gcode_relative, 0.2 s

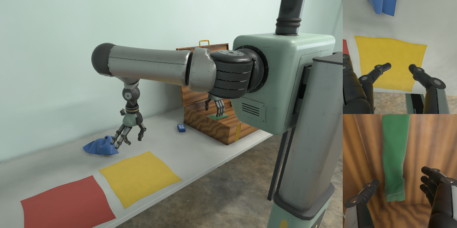R 629 -413 80, 1 1 -100, -100 -1 -1, 95, tips 0 -57 145, 23 55 146, 0 55 147, -23 55 147. L 558 242 125, -1 0 -100, 0 -100 0, 39, tips 0 29 145, 23 -102 129, 0 -27 147, -23 -102 129. Base. Camera -280 719 684, 70 -59 -41, -64 -77 2

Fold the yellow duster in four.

T1 G91 G1 X-2.1 Y4.0 Z22.5 A0.0 B0.0 C0.0 S94.8
T2 G91 G1 X0.0 Y0.0 Z0.0 A0.0 B0.0 C0.0 S39.3
